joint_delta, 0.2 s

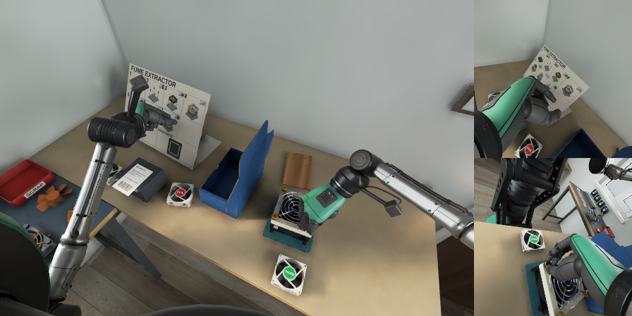R joints 48 31 -69 71 95 -81 -102, 399 -105 122, 1 1 -100, -67 75 0, 4, tips 15 36 125, 24 56 125, 6 55 123, -10 40 66, -21 39 59. L joints -2 16 11 117 9 -58 73, 522 335 306, 65 -41 -64, -54 -84 0, 8, tips 15 -31 124, 15 -63 125, 7 -44 75, -10 -40 66, -21 -39 60. Torso joints 454. Base. Head 15 48. Camera 75 22 712, 65 17 -74, 26 -97 0

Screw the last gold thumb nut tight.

R459535523539488589610501t500500500i500501500m500502502r500500500l500500500 L506500497493499500500501t500501500i500501500m500500500r500500499l500500499 B500500500 E499500
